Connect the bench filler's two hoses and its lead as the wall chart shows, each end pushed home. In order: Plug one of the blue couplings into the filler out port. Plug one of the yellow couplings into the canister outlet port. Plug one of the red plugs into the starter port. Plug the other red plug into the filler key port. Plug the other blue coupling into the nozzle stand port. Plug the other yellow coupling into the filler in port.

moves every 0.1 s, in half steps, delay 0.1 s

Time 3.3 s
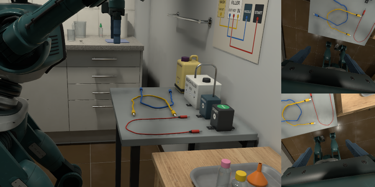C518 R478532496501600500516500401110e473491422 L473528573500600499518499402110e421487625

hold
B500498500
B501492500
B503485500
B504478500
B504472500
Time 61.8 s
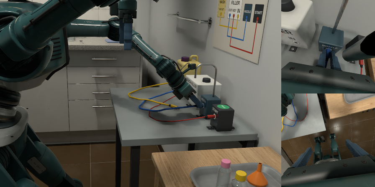C518 R488532467501600500516500401110e483490393 L563600531569571514519500402015e475530570

hold
L501500498500502500518
hold
hold
hold
L496498500
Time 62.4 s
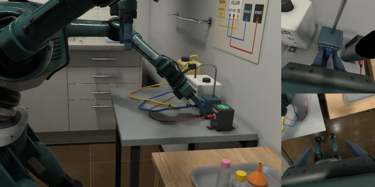C518 R488532467501600500516500401110e483490393 L564600531569571513518500402033e475530570

L482486499
L468472500
L445464512498510503500
L427468530499522509500e451454578
L420488555500536516500e434458591
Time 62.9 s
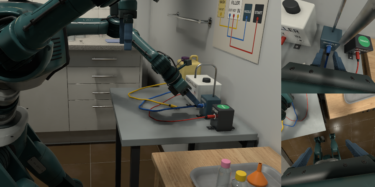C518 R488532467501600500517500401110e483490393 L557595531569571511516500401033e471526576

L423508569500546521500e426470589
L432516570501544519500e426478577
L443516559500538516500e439478555
L459512543500528512500e457486535
L474506529500518507500e470500524
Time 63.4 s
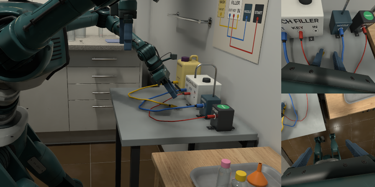C518 R488532467501600500516500401110e483490393 L539595547558581489481500402033e454518596

L484506516501510505500e481512517
L491504508502506504500e490514510
hold
hold
hold
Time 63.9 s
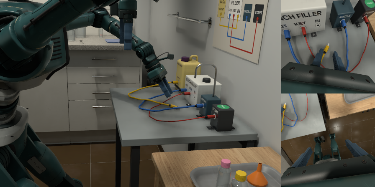C518 R488532467501600500517500401110e483490393 L534596551553583484471500404033e449520600

L507506500501508503500
L514514499500518507500
L521526500503528511500
L523532500506532510500
L519540499503524506500
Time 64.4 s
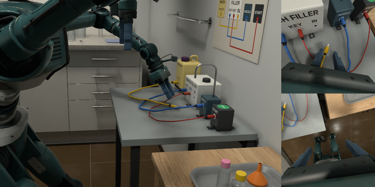C518 R488532467501600500516500401110e483490393 L537599551547586479460499408033e452521598

L511544497502512504500
L505538499502504501500
L504528498500502500500
L502516501
L500508500
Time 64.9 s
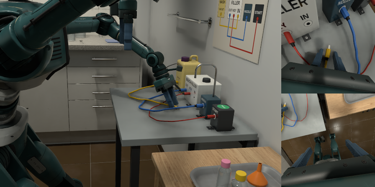C518 R488532467501600500516500401110e483490393 L540609551541588475450499414033e457528594

hold
hold
hold
L502500501500500500467
hold
L500500500
